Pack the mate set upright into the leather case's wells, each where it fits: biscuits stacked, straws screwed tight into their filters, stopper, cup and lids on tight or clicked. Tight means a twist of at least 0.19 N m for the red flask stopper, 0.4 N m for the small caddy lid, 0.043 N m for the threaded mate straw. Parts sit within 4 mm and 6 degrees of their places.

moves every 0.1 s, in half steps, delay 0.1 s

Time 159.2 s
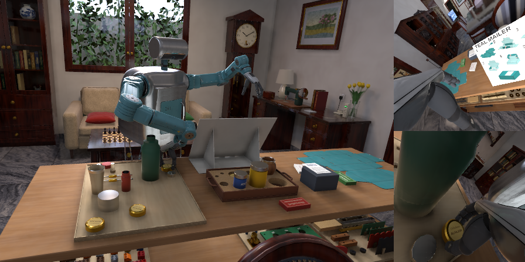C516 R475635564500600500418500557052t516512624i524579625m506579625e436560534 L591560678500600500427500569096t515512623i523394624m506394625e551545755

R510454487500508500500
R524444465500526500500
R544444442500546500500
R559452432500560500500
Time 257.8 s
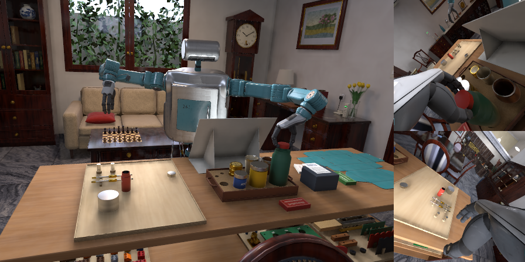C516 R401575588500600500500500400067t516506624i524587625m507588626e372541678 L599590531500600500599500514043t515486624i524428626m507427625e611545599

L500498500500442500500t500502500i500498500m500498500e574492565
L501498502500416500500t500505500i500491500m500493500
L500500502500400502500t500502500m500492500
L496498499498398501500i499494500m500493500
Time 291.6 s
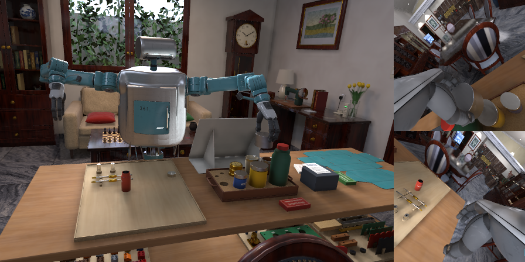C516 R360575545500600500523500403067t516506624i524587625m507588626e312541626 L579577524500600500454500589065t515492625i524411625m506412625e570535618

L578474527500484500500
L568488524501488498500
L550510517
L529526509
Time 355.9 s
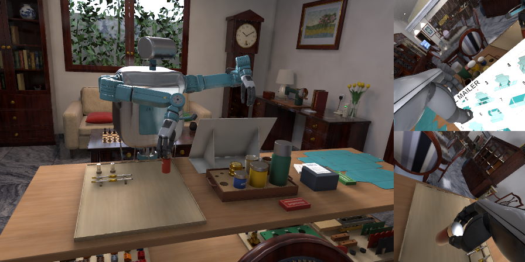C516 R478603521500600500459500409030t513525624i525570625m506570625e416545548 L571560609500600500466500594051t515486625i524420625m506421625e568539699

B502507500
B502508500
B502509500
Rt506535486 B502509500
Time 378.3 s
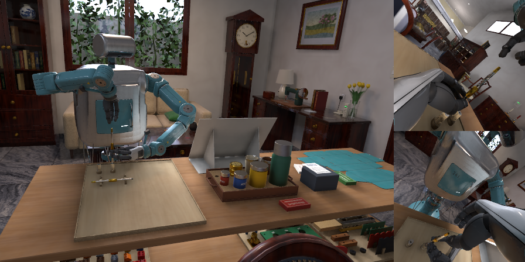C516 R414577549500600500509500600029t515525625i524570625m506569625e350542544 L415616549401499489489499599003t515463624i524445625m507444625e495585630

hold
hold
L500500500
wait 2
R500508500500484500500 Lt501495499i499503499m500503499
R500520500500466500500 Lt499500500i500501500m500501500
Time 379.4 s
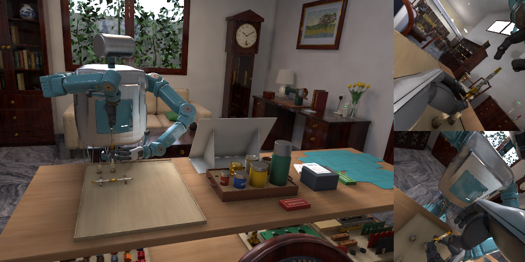C516 R414583549500600501477499597029t515525625i524570625m506569625e358543546 L415617549401500489489499599007t515465624i524444626m507443625e495585630

R501536502498434501500t500505500i500496500m500495500e543480521 L500538500504500458500t500508500i500491500m500491500
R500538500500434500500i500496500e536488519 L499540498505500455500t500508500i500491500m500491500
R500538500499434498500i499500500m500499499e533496515 L499536498503500459500i500493500
R500538500499436498500t500506499i499498500m500498499e524504511 L500532500502500467500t500501500i500499500m500499500
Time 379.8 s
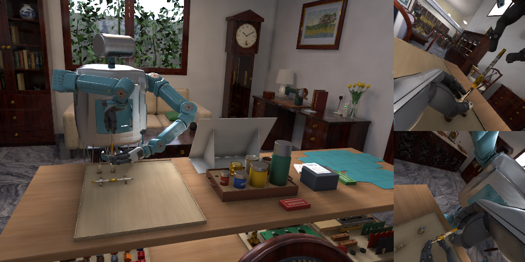C516 R414590549500600500434499576021t515529625i524566625m506565625e367539550 L415625549404527490489499599021t515471624i524436625m507435625e497583630

R501536502500446500500t499500500i500498500m500499500e518508509 L500528500502500480500
R500536500500460500500t500499500e514512504 L500522500501500492500
R500534500500480500500e507512502 L498514501500500497500
R500532500t500499500
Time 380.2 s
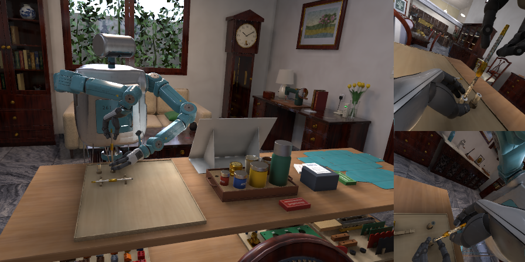C516 R414598549500600500411500545018t515531624i524564625m506564625e371540552 L415631549410542490489500599023t515472624i524434625m507434625e496584630

R500526500
R500522500
R500520500
R500518500
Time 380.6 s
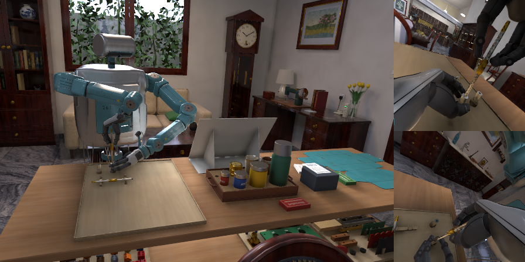C516 R414604549500600500410500543019t515530624i524564625m506564625e371543552 L415632549410542490489500599023t515472624i524434625m507434625e496584630

hold
hold
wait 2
R500500500500498500500
hold
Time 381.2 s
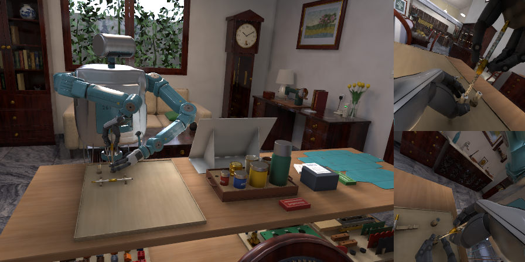C516 R414606549500600500410500543019t515530624i524564625m506564625e371544552 L415632549410542490489500599023t515472624i524434625m507434625e496584630

hold
R501500502t500503500i500498500m500498500
R500500503t500505500i500496500m500495500
Rt500505500i500496500
Rt500505500i500495500m500495500 Lt500497500i500503500m500503500
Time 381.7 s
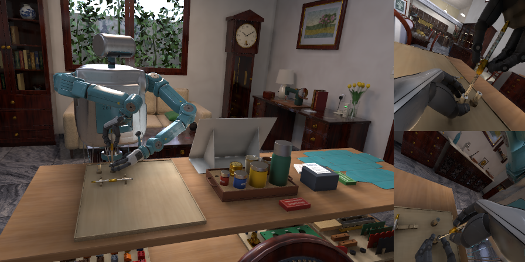C516 R414606549500600500409500542015t515532625i524562625m506562625e372544552 L415632549410542490489500599023t515472624i524434625m507434625e496584630

Rt500505500i500495500m500495500 Lt500495500i500505500m500505500
Rt500503500i500495500m500495500 Lt500495500i500505500m500505500
Rt500499500i500501500m500495500 Lt500496500i500506500m500505500
Rt500502499i499499499m500497500 Lt500496500i500506500m500505500
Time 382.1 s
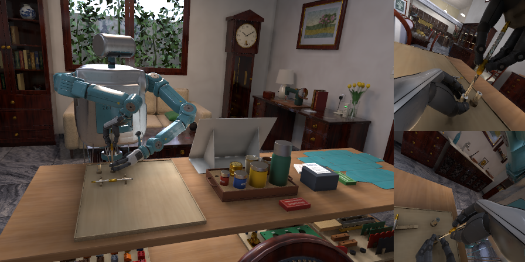C516 R414606550500600500409500542006t515536625i524558626m506555626e371544552 L415632549410542490489500599015t515468624i524439626m507438625e496584630

Rt501509497i499495498m500498498 Lt500500499i500502500m500501500
Rt501514496i499493498m500497498 Lt500494498i499503498m499503498
Rt501514496i499493498m500497498 Lt501487496i498505498m499505497
L500500500t502483495i498507497m499507496
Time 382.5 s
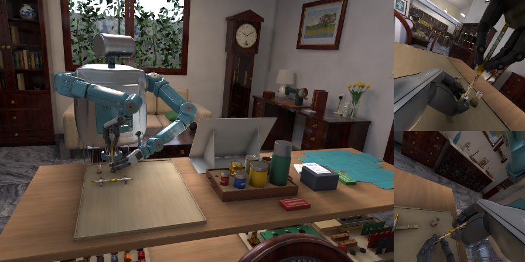C516 R414606550500600500409500542004t515537624i524558625m506554625e371544552 L415632549410542490489500599013t515468624i524441626m507440626e496584630

Rt501511496i498492497 Lm500507497
hold
Lt501485495
R500500500500506500500
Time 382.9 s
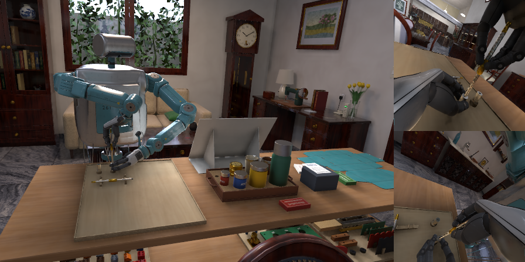C516 R414606550500600500409500542003t515538624i524558626m506553625e371544552 L415632549410542490489500599010t515466624i523442625m507441625e496584630

R500500500500530500500
R500502500500560500500
R500502497500586500500e466508484
R500502497500604500500i498492498m500496498
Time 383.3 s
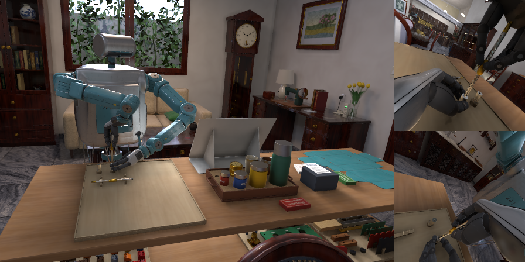C516 R414606550500600500425500566003t514538624i524558625m506554625e370546551 L415632549410542490489500599010t515466624i523442625m507440625e496584630

R499502498500612500500t502513496i498491498e426502470
R497502500500614500500t503515495i498490497m499495497
R499502498500614500500e398494473
R499502498502614499500t503516494
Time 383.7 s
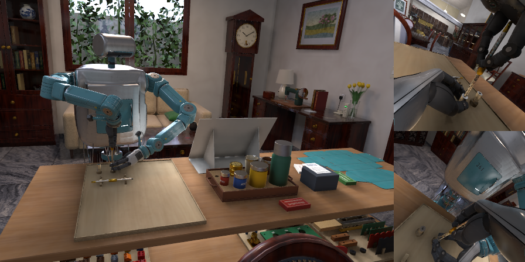C516 R414606549499600499495501600002t514538624i524558626m506553624e356546545 L415632549410542490489500599010t515466624i523442625m507440625e496584630

R499502498502614499500e389482487
R497502500499614498500
R498502501499610498500e410462504
R498502501500606497500
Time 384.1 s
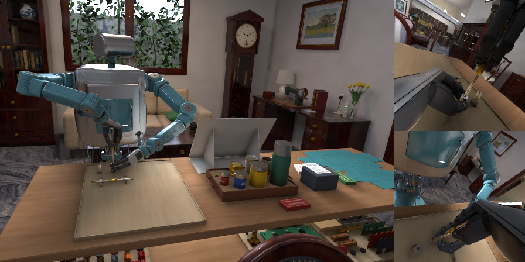C516 R414606549499600499569501572001t514539624i525558626m505552624e335543542 L415632549410542490489500599010t515466624i523442625m507440625e496584630

R498502501500588497500t505514495i497489496m500497499e457436514
R498502501500568497500
R498502501500556500500
R501502502500552500500e538402531
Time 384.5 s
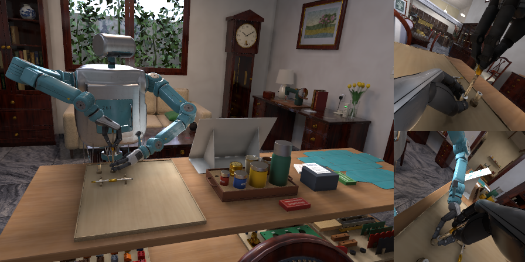C516 R414606549500600500598500521001t514539624i525558626m505552624e326531545 L415632549410542490489500599010t515466624i523442625m507440625e496584630

R500502500500548500500e563392542
R497502500500538500500e561410543
R496502501501530502500e536456525
R498502501501528502500e499504498
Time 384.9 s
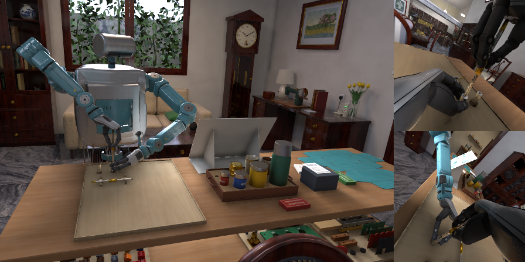C516 R414606549500600500600500491001t514539624i525558626m505552624e335511552 L415632549410542490489500599010t515466624i524442625m507440625e496584630

R500502500500528500500
R500502497500530500500
R500502497500530500500
R502502499500530500500
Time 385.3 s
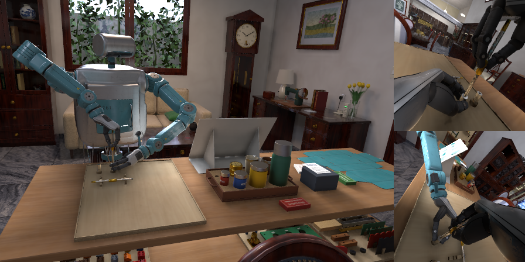C516 R414606549500600500596500471001t514539624i525558626m505552624e332515550 L415632549410542490489500599010t515466624i524442625m507440625e496584630

R500502500500542500500
R499502498498572501500e525522490
R500502500498600501500
R503502500500614500500t506515495i497488495m500498499e588510500
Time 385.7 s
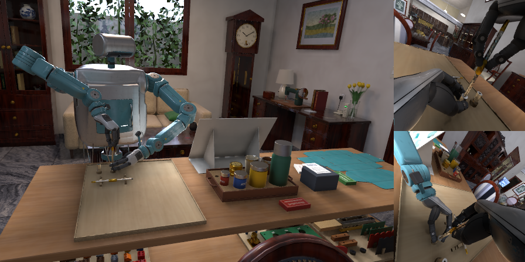C516 R413606549500600500577500437001t514539624i525558626m505552624e332520548 L415632549410542490489500599010t515466624i524442625m507440625e496584630

R502502499500616500500
R500502500500616503500e606508516
R498502501500616503500e607504526
R500502503500616503500 L500500500
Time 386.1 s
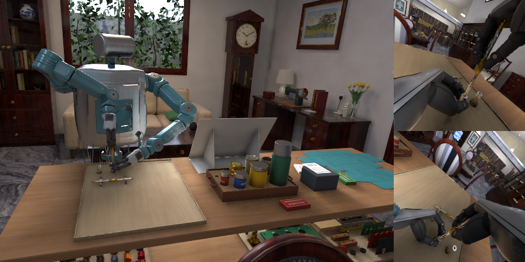C516 R414606549501600500507500400001t514539624i525558626m505552624e351521549 L415632549410542490489500599010t515466624i524441625m507440625e496584630

R500502503500616503500e581522524
R500502503501616502500
R500502503501610502500
R500502503501596502500
